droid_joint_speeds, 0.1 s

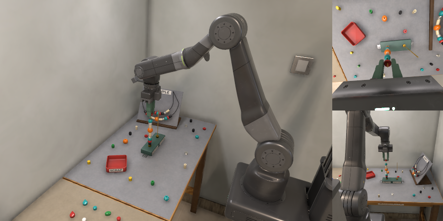R joints 4 38 75 0 67 -4, 594 -101 218, 0 0 -100, 0 -100 0, 19. Torso joints 443. Base. Camera 162 775 748, 33 -82 -47, -91 -40 5

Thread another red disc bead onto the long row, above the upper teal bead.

[0.00, 0.08, 0.03, 0.00, -0.11, 0.00, 0.86, 0.000, 0.000, 0.000, 0.00]
